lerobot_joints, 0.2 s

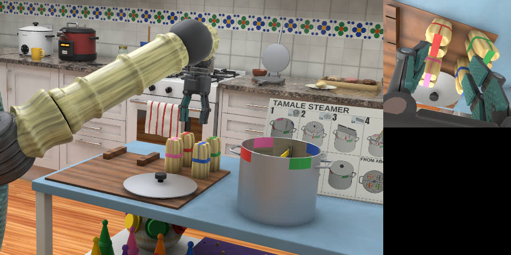R joints 119 20 56 69 -52 -89 24, 875 -118 181, -16 -5 -99, 23 -97 1, 61. Torso joints 486. Camera -542 -1225 566, 77 60 -23, 63 -78 5
{"j1.pos": 119.3, "j2.pos": 20.3, "j3.pos": 55.6, "j4.pos": 69.3, "j5.pos": -52.3, "j6.pos": -89.3, "j7.pos": 23.8, "grip.pos": 54, "t1.pos": 485.9}

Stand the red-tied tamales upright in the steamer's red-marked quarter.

{"j1.pos": 118.2, "j2.pos": 18.4, "j3.pos": 55.6, "j4.pos": 68.0, "j5.pos": -52.0, "j6.pos": -88.5, "j7.pos": 24.3, "grip.pos": 54, "t1.pos": 485.9}
